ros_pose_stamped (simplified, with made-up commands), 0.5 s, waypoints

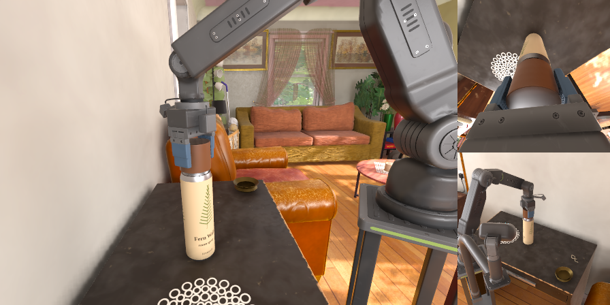R 415 162 251, 0 0 -100, 0 -100 0, 68. Camera 119 504 385, 50 -82 -27, -85 -52 -1
pose: {position: {x: 0.4152, y: 0.1617, z: 0.2506}, orientation: {x: 1.000, y: 0.000, z: 0.002, w: 0.000}}
gripper: {position: 0.0679}

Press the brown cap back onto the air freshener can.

pose: {position: {x: 0.4153, y: 0.1617, z: 0.2435}, orientation: {x: 1.000, y: 0.000, z: 0.003, w: 0.000}}
gripper: {position: 0.0830}
